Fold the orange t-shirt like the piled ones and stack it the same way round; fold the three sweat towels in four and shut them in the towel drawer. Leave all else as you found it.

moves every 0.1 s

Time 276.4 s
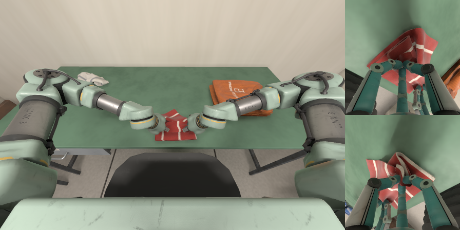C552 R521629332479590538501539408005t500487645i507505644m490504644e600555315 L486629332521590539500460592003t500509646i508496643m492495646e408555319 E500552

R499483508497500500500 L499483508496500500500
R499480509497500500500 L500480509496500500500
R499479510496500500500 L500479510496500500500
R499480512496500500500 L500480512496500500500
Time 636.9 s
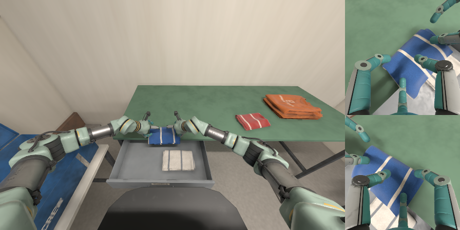C542 R502648382456570556590535526067t500462647i533519647m459527647e583602306 L467648381548570553588464468067t500538647i533481647m459476647e393586301 E500542

R504490496502494501500t500486500i512507500m493502500 L496490496502505499500t500514500i513493500m493496500
R508494492504492501500m497499500 L492495493504506499500m497498500
R513498487504491501500i507504500 L486498488505506499500i507496500
R517500482505491501500 L482499483505507500500
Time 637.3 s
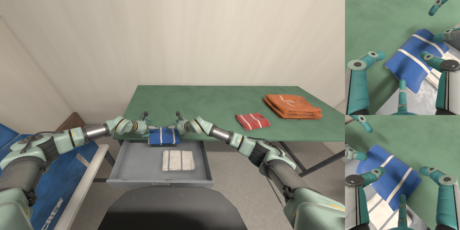C542 R504646380451567555587535535088t500449646i544525647m454527647e588601304 L464646379552567553585464461088t500551647i544475647m454473646e389585299 E500542

R520500478505491501500m501499500 L478500480505507500500
R521501475505491501500 L477500478504507499500
R521501475504491501500 L477501478504506499500
R519501476504491501500 L480501478504506499500
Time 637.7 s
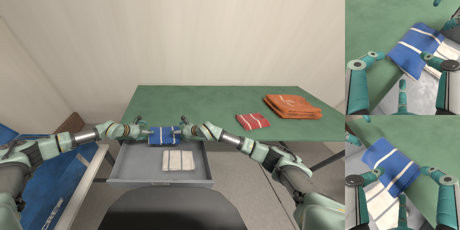C542 R511646373445564553582534545088t500448646i545526647m454527647e597602299 L457647373556564552582466453088t500551647i545474647m454474646e382583293 E500542

R516501479504491501500 L484502480505507499500
R511502483505491501500t500494500i505503500m496502500 L489502483505507499500t500506500i505497500m496498500
R506504487505492501500t500490500i508505500m492504500 L494505487505507499500t500510500i509495500m493496500
R503508490505493501500 L499508490505506499500
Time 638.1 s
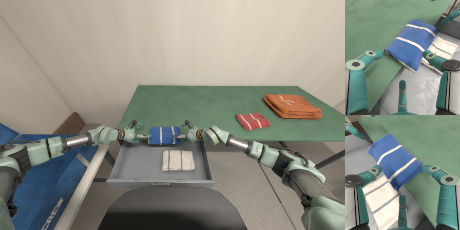C542 R514648368439561551577532555101t500441647i550529647m449529647e604601295 L453648368561561551577468445101t500559647i551471647m450471647e377582288 E500542

R500513492506493501500 L501512492506506499500
R499518493506494501500 L502516493506506499500m498499500
R498521493506494501500 L503520493506506499500
R498522494506494501500 L504522494506506499500
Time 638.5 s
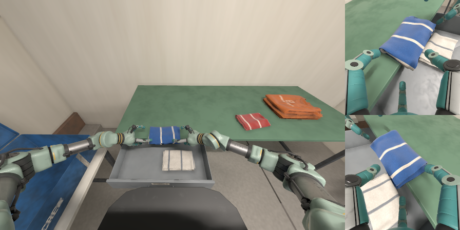C542 R513654366435557550573529562106t500439647i553531647m447530647e605603292 L454654366565557550573471438107t500561647i553470647m447470647e378588285 E500542

R498523494506494501500 L504522494506506499500
R498521495506494501500 L503521495506505499500
R498518495506494501500 L502518495506505500500
R498513497505495501500 L502514496506505500500
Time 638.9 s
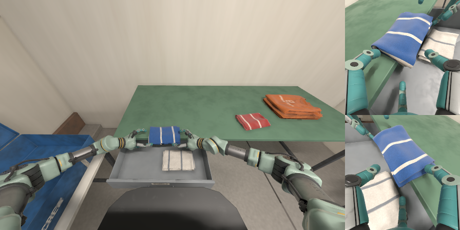C542 R512661364431553549568525569106t500439647i553531647m447530647e603605292 L455661365569553549569474432107t500561647i553470647m447469647e381599281 E500542

R500507498
R500502498502499500500
hold
L501499499
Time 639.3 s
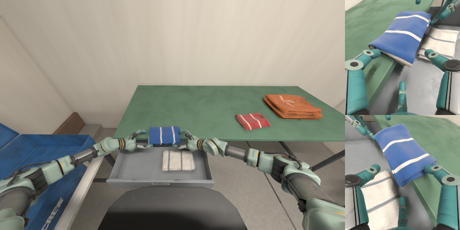C542 R512662364430552549567524571106t500439647i553531647m447530647e603605292 L455662364570552549567476430107t500561647i553470647m447469647e382602279 E500542

hold
R500499499
R499499501 L502499502501500500500
R497500505501499500500 L503499505
R495500509 L505500509501501499500
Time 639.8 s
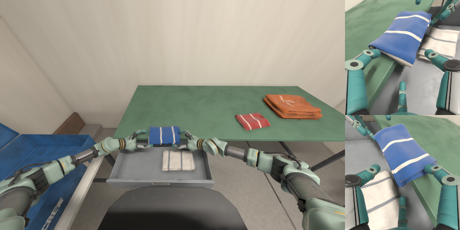C542 R512662365430552549567523571106t500439647i553531647m447530647e602605293 L455663365570551550567477430107t500561647i553470647m447469647e383603279 E500542

R495501512 L506500512501501499500
R494500512501500501500 L507500513
R493500511502500501500 L508500511502500500500
R491499508 L510499509
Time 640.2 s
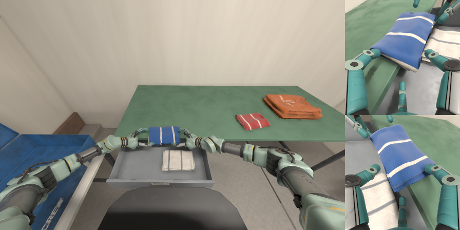C542 R510663369429550549566523572106t500439647i553531647m447530647e599602298 L457663369571550549566477429107t500561647i553470647m447469647e387605282 E500542

R489498504 L513499505
R486498502 L516498503
R483498500 L519498502
R481498500 L521498501
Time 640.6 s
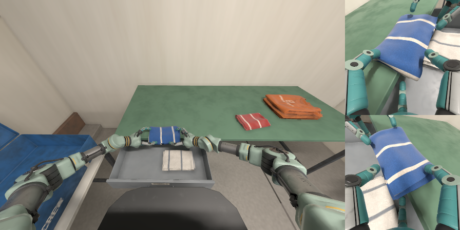C542 R506663371429550550566522572106t500439647i553531647m447530647e595603299 L462663371571550550566477429107t500561647i553470647m447469647e389606284 E500542

R481498500 L522498501
R484498500 L520497500
R486498499 L518497500
R491498499 L512498499
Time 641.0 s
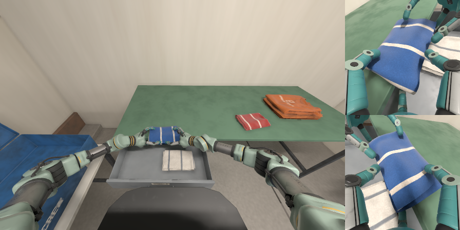C542 R500663371429550550566522572106t500439647i553531647m447530647e591607299 L468663372571550550566477429107t500561647i553470647m447469647e392605287 E500542

R494498498
hold
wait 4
L501498499
R500498497
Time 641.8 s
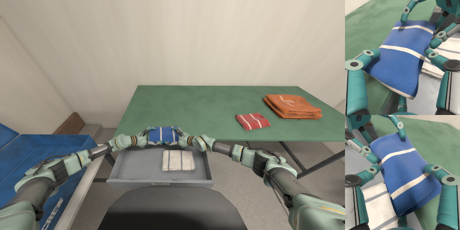C542 R499663371429550550566522572106t500439647i553531647m447530647e590608299 L470663372571550550566478429107t500561647i553470647m447469647e392605288 E500542

hold
hold
R500498498
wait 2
R500497498499500500500t500508500i496498500m504498500 L501497498499500500500t500494500i496502500m504502500
R500497498499501501500 L501496498498499499500
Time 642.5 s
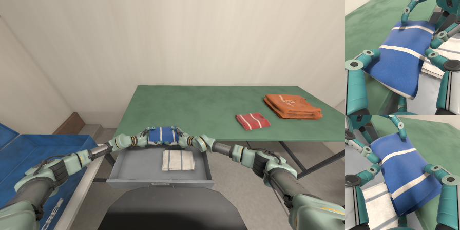C542 R499663371429550550566523572104t500441647i552530647m447530647e590608298 L470663372571550550566477429105t500560647i553470647m448470647e393605288 E500542

R501496498498501501500i496497500m505498500 Li496502500m504503500
R501496497498501501500t500501500i496497500m505498500 L501496498498499498500i496502500m504503500
R501495497498501501500m504498500 L501496498498499498500i496502500m504502500
R501496497498502502500t500504500i494497500m506496500 L500495498498498498500t500495500i494504500m506503500
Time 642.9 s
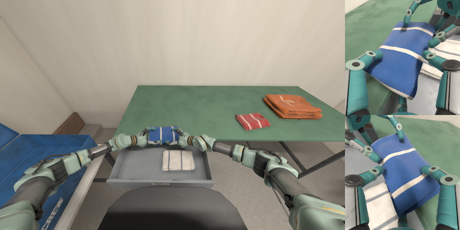C542 R499662371429550549566525570092t500446647i547527647m453527647e591608298 L470662372571550550567474430094t500555647i547473647m453473647e392604288 E500542

R501496498498502502500t500509500i490494500m510494500 L500496498498498499500t500491500i490506500m511506500
R501497498498502502500t500510500i490494500m510494500 L500496498498498499500t500491500i490506500m511506500
R501497498497501501500t500501500i499499500m501499500 L501497499498499499500t500490500i496502500m504502500
R501497498497501501500t500510499i488493498m512493498 L501496499497499499500t500495500i496502500m503502500
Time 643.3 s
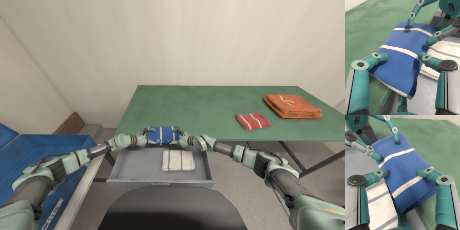C542 R500662371429550549567528568073t500454647i538522647m462522647e591608298 L470662371571550550568472432072t500545647i538478647m463479647e391603289 E500542

R501496499497501501500t500503500i497498500m503498500 L500497499497499499500t500499500i499500500m501500500
R501497499498502501500i498499500 L500497499498498499500t500494499i490506498m510506498
R501497499498502501500t500500501 L500497499498498499500t500498500i498501500m502501500
R501497498498502501500t500501500 L500497499498498499500t500492498i491505498m508505498
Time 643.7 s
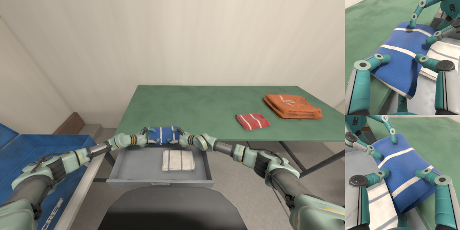C542 R500661371429551549568531566064t500458647i534520646m466520646e592608298 L470661372571550550568469434060t500539646i532481646m468482646e391603289 E500542

R501497498498502501500 L500497499497499499500t500501500i503498501m497498501
R502498498497501501500t500504500i496498500m504498500 L500497499497499500500t500497501i498501501m502501501
R502498498497501501500t500512500i490494500m510494500 L500497499497498500500t500491501i497502501m503501501
R502497499498502501500t500509500i493496500m507496500 L500497499498498499500m504502500
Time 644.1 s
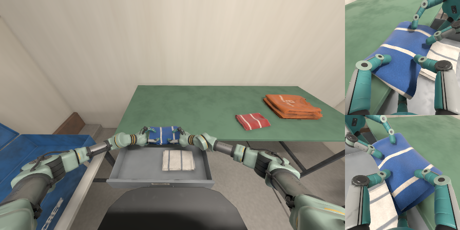C542 R500661371429552549569534564055t500464647i531518647m469518647e592607298 L469661372570552549569466436054t500534647i530482647m469482647e391601290 E500542

R502497499498502501500t500509498i489494497m511493497 L499498499498498499500t500494500i495503500m504503500
R502498498498502501500t500503500i498499500m502499500 L499497499498499499500t500498500i496503500m504503500
R502498498497501501500t500508498i490495497m510495497 L498498499498499499500i499500500m501501500e501496504
R502498498497501501500t500519493i479488490m521488490 L499498498498498499500t500492498i491505497m508504497e501496504
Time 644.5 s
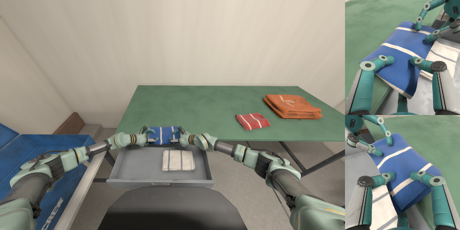C542 R501661371430552549570536562036t500473646i523513645m477513645e592608297 L469661372570552549570464438043t500528647i526485647m474485647e390600290 E500542

R503498498498502501500t500503499i496498499m504498499 L498498499498498499500t500486495i484509493m515508494
R503498498498502501500t500492503i509505504m491505504 L498498498497498499500t500487495m515508494
R503498497498502501500t500487505i513509506m486508506 L498498498t500494498i494504498m507504498
R502497498498502501500t500499502i503502503m498501503 L498498498497499499500t500495499i495503499m505503499
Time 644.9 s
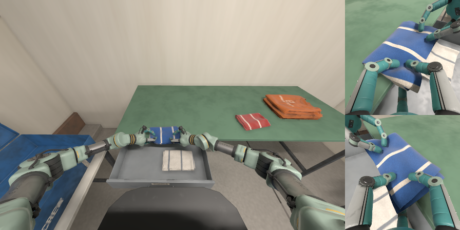C542 R502661371430553549570538560037t500473646i522513646m477513646e593608297 L468661372570552549571461441018t500517643i514493642m485491642e390599291 E500542

R502498498498501501500t500504501i497499501 L499498498t500486494i483509491m517510491
R502498498498501500500t500506499i495497499m506497499 L498497498498498500500t500477486i472515479m527516480
R502497498498501500500t500508497i491495496m510494496 L498497498498498500500t500480489i476512483m524514484
R502497498498501500500t500519491i477487487m524487486 Lt500487494i483506490m518511490
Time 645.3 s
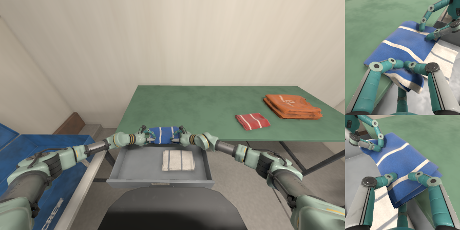C542 R503661371431553548571540558026t500478646i518511646m482510646e593608297 L467661371569553549571459443008t500511642i510499640m488492641e389598291 E500542

R502498497498501500500t500524487i471483480m530483479 L499498498498499500500t500492497i489501495m512508494
R502498498498501500500t500517492i480489488m521489487 L499498498498499500500t500495499i494498499m508507497
Rt500510496i487495494m514494493 Lt500497499i498495501m506505498
R502499498499501500500t500506498i492498497m509497497 Lt500498500i500494502m504504499
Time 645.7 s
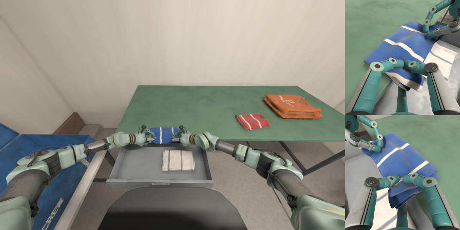C542 R503660371431554548572542556010t500485644i511504643m488505643e593607297 L467660371569554548572458445010t500512644i510500642m486490644e389597292 E500542

Rt500504499i495500499m506498498 Lt500499500i501494502m503503499
R501499498t500507497i492498497m509496496 Lt500496499i497497500m506505497
Rt500517491i480491487m522489486 Lt500486493i485505492m519513489
Rt500527483i469485474m533482473 Lt500475484i473512479m531520476
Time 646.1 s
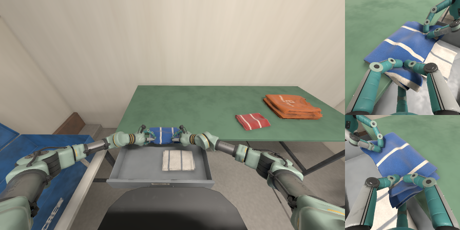C542 R503660370431554548572542556010t500485645i511504643m488505644e594608297 L467660371569554548572458445010t500512645i510498642m486490645e389597292 E500542

Rt500528481i468484472m533482471 Lt500472480i470513474m534522470
Lt500473481i471511475
Rt500527482m533483472 Li473508479
hold
Li473508478
hold
R501499499
L500498499
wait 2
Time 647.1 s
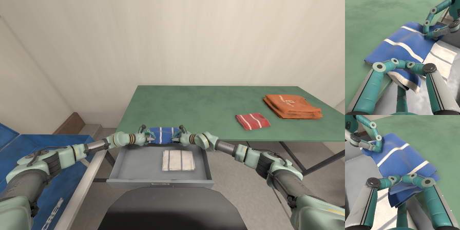C542 R502660371431554548572542556007t500487644i510502643m489504643e593608297 L467660371569554548572457445006t500510644i507504640m489491644e389597292 E500542

hold
L500499499
R501499498
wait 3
R501495499500500499500 L500494498500500501500
R501490499 L500489498
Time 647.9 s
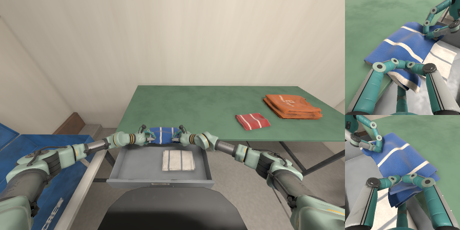C542 R502660370431555548572542556007t500487644i510502643m489504643e593608297 L468660371569554548572458445006t500510644i507504640m489491644e389596292 E500542

R501484499499500498500 L499484498499499502500
R500481498 L499481497
R500479498499500498500 L499479497499499502500
R500480498499500498500 L499479496499499503500
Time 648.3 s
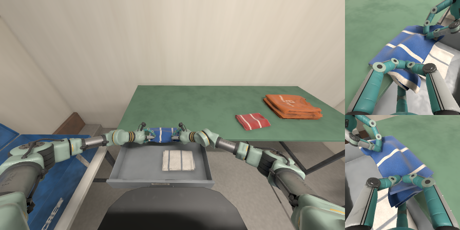C542 R502655370432557547573541555007t500487644i510502643m489504643e594606298 L467655371567556548573458446006t500510644i507504640m489490644e387588295 E500542

R499482497499500498500 L497482495498498503500e497466513
R498485495499500498500 L497485492498498503500e496476507
R497487493498500498500 L496488490498497503500e493492497
R494487489498500497500 L494487487498497503500e488503487
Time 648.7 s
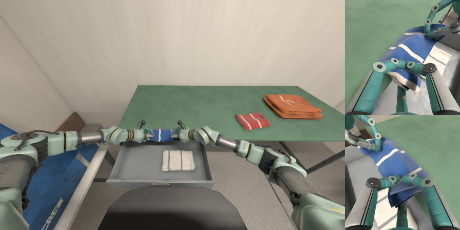C542 R501651369433559546573541554007t500487644i510502643m489504643e595604299 L466650369565559548576459449006t500510644i507504640m489490644e385580297 E500542

R489484483498500496500 L489485481497496504500e483506480
R483483477498500496500 L483483476497495505500e479503476
R479482473497500496500 L478483472497494505500
R477484471497500496500 L476484471497494505500
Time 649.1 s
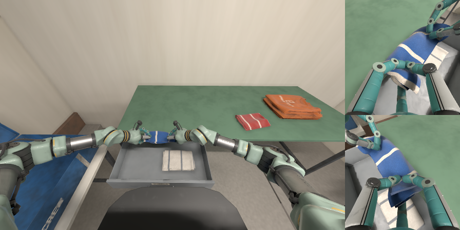C542 R495646362436563544575539553007t500487644i510503643m489505643e594604300 L461646362559564549580461454005t500510644i506504639m489490644e379582290 E500542

R476487472497500495500 L475488472496494505500
R476491474497500495500 L475491474496495505500m532522471
R476495477497501495500 L474496476496495505500
R474498478497501496500m533483471 L473499478496496505500
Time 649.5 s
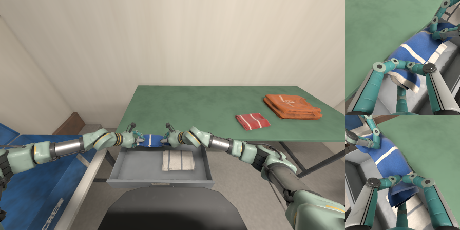C542 R487644354440568542577537552007t500487644i510502643m489505644e589604302 L453644354553568550584463461005t500510644i506504639m489490644e372579282 E500542

R473500479497501496500 L472501479496496505500
R472502480498501496500 L471503480496496505500
R472504482498501496500 L471504481496496504500
R474506484498501496500e472496513 L472506484496496504500
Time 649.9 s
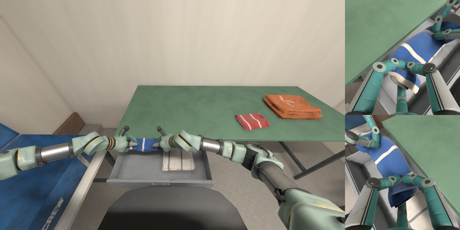C542 R478646348443571541579535550007t500487644i510502643m489505644e581606305 L444645348548573549587465466005t500510644i506504639m490490644e368577276 E500542

R477507488497501496500e475489516 L476507487496496504500
R482510492497501496500e477487516 L480511491496496505500
R486515496497501495500 L484516495496496505500
R489519499497501496500 L487520499496496505500
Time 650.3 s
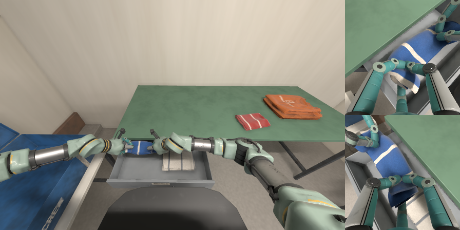C542 R471650346446575539581533548007t500487644i510503643m489505644e573603309 L438649346543577547590467471005t500510644i506504639m490490645e366575273 E500542

R492522500497501496500 L490522500496497504500
R495519501498501496500 L493520500497497503500t500473481
R498512500
R501505499
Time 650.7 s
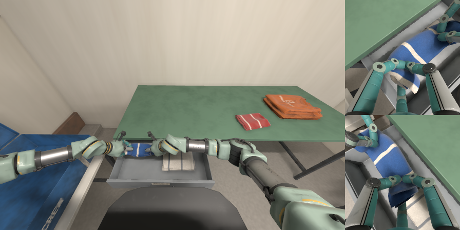C542 R469655346449577538583532547007t500487644i510503643m489505644e568604309 L436655346540579546592469475005t500509644i506504639m490490645e367578274 E500542

Lm532523470
hold
hold
R502505502 L499505502
R502511506 L499511506m532523469
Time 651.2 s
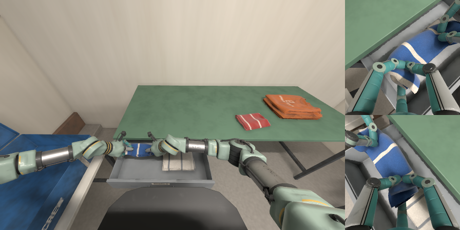C542 R469657346449578538583531547007t500487644i510503643m489505644e568604309 L435657347540579546592469475005t500509644i506504639m490490645e367578274 E500542

R502518510 L499518509501499501500e509509511
R502521513 L500521512
R502523514 L500523513501498500500
R502523514 L500524513
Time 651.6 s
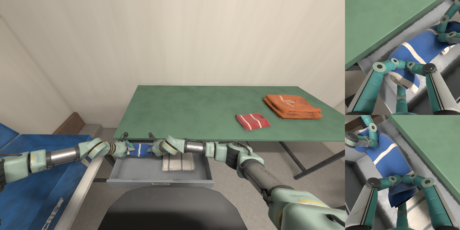C542 R469664351449578537583531547007t500487644i510503643m489505644e566607308 L436664351539579547592469476005t500509644i506504639m490490645e370582277 E500542

R502523513 L500523513
R502522514 L500522513
R502521514501501501500 L499521514501499501500
R502521514 L499521514
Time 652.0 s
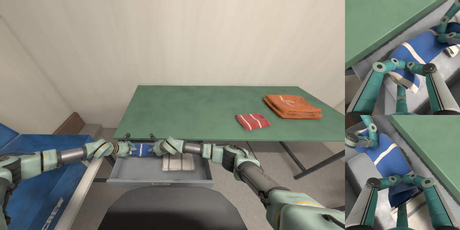C542 R469671355449577538583532546007t500487644i510503643m489505644e563610306 L436671355539579548592468477005t500509644i506504639m490490645e374586281 E500542

R502521511 L499521511500498501500
R502519508 L500520508
R502518503 L500519503
R502517499 L500517499
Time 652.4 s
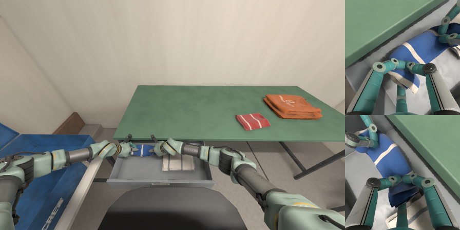C542 R469678358449577538583532546007t500487644i510503643m489505644e559612304 L436678358539579548592468478005t500509644i507504639m490490645e378590283 E500542

R502515496500500499500 L500516495500500502500
R502514494499500499500 L500514493499500502500
R502511492499500498500 L499512491498500502500
R502510490498500498500 L499510490498500502500
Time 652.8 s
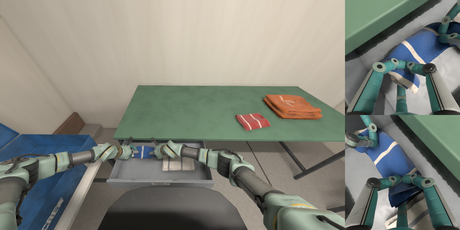C542 R469683356450578537583532546007t500487644i510503643m489505644e558614303 L436683357538580547593469478005t500509644i506504639m490490645e380593284 E500542

R502508488498500497500 L500508487498500503500
R502507486498500497500 L500507485498500503500
R502506484498500497500 L500506484498499503500
R502506483498500497500 L499506483497499503500
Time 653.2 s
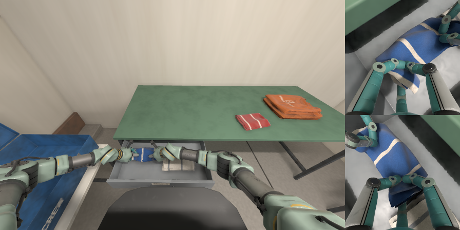C542 R469686352452580536584530545007t500488644i510503643m489505644e557616302 L436686352536582545593471479005t500509644i506504639m490490645e380595282 E500542

R502507482498500496500 L499507482497500503500
R502507482497500495500 L499507481497500503500
R502506482497500495500 L500507481497500503500
R502505484497500495500 L499505483496500503500
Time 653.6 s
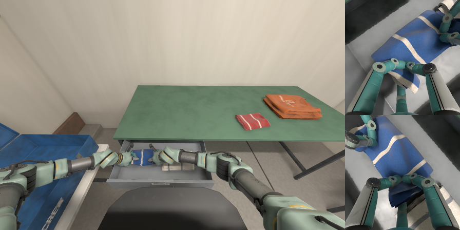C542 R469688347455583533585528545007t500488644i510503643m489505644e557616301 L436689347534584542594472480005t500509644i506504639m490490645e379596280 E500542

R502503489 L499503489497500503500
R502501493 L499501493
hold
R503499498499500499500
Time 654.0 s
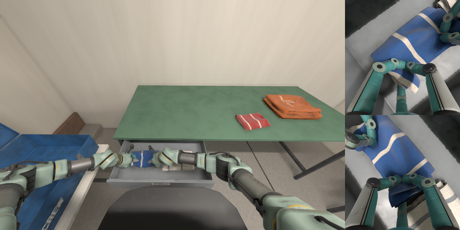C542 R469689345457584532586527544007t500488644i510503643m489505644e556617301 L436689345533585540594473480005t500509644i506504639m490489645e379596279 E500542

hold
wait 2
Rt500523485i472487477m530484475 Lt500477484i477509482m528521473
Rt500508495i488496492m514493490 L499498499t500493494i493500496m513512489
R503498499499500498500t500489501i509508502m493505500 L499498499499500502500t500513501i514489505m492500499
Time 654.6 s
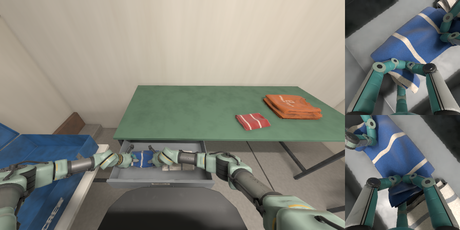C542 R469689345457585532586527544008t500487644i510503643m488505644e556616301 L436689345533585540594473480007t500510644i507504639m489490645e379596279 E500542

Rt500483502i516513503m485510502 Lt500520502i521484507m484495501
Rt500482503i518514504m485510502 L500498499t500521503i523481508m483495501
R500497499499500499500t500488502i514510503m488508502 L501498499499500501500t500514502i515483504m487495501
Rt500497501i505503501m496503501 L501497499t500503501i504493501m496498501
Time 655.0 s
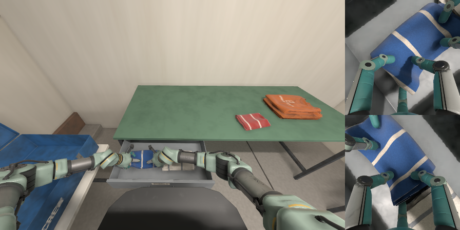C542 R470689344459586531586526544047t500468647i527516647m473516647e556616302 L435689345531586540595475481048t500533646i528486647m472485646e379596280 E500542

R501496500499500499500t500501500i499499500m501500500 L501497499499500501500t500498500i498499500m501500500
L501497499499500501500
R501497499500500499500 L501497499499500501500
R501497498499500499500 L501497499499500501500m501500500
